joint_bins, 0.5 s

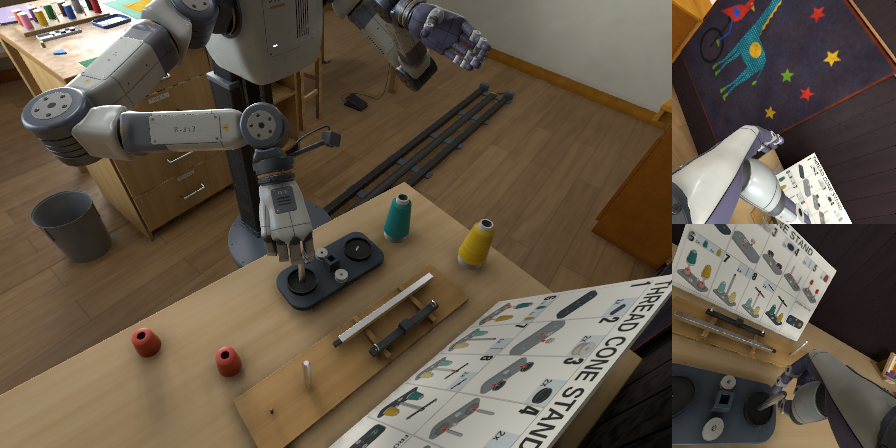R joints 49 70 -53 116 38 -82 76, 538 -392 97, 7 -3 -100, 84 -53 7, 0, tips 6 39 124, 25 52 125, 6 44 70, -10 41 62, -22 41 56. L joints 46 20 -40 134 2 -85 140, 544 23 348, 62 -78 -2, -76 -61 22, 96, tips 15 12 123, 21 -106 124, 4 -106 125, -13 -107 122, -28 -104 102. Torso joints 663. Base. Camera 837 -660 601, -44 53 -73, 76 65 2

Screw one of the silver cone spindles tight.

128 128 128 128 128 128 128 0 132 128 127 126 128 127 128 128 128 128 128 128 128 128 128 128 128 128 128 128 128 128 255 128 128 128 128 128 128 128 128 128 128 128 128 128 128 128 128 128 128 128
